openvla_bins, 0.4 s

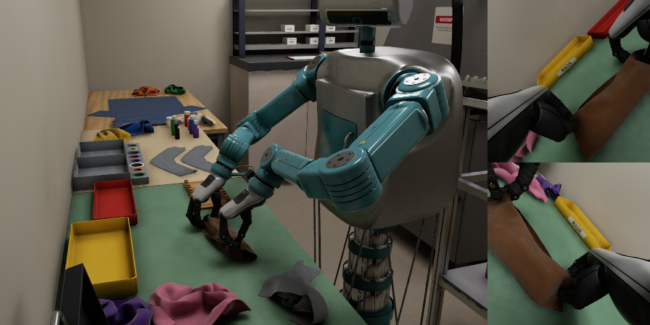R -105 170 1350, 1 95 31, -84 18 -51, 14, tips 16 35 122, 21 62 124, 4 66 124. L -17 192 1167, 3 95 31, 96 -12 26, 0, tips 16 -44 122, 17 -58 125, 4 -52 123. Base. Camera 589, 0 -95 -31

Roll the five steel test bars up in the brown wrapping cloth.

130 127 129 128 128 128 0 128 132 127 128 125 127 128 126 127 128 128 128 128 128 128 0 128 128 128 128 128 128 128 128 128 128 128 128
